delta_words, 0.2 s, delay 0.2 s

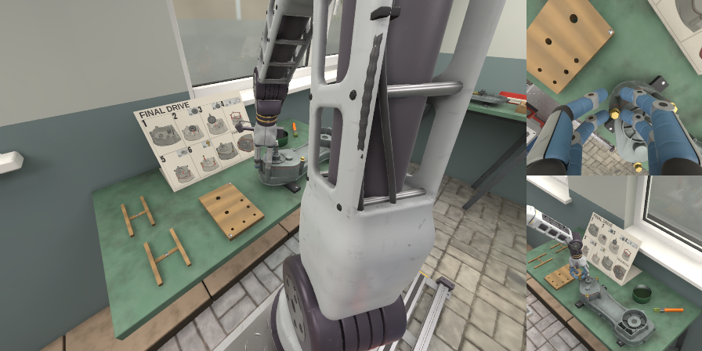R -2 366 507, -7 100 6, 5 -5 100, 16, tips 18 -16 146, 18 16 147, -18 16 146, -18 -16 146. Base. Head -39 40. Camera 490, 0 64 77, 100 0 0

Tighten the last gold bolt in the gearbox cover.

R right 1 near 3 ccw 12 tipright 1 open 2t500500500i500501500m500501500r500499500 B500500500
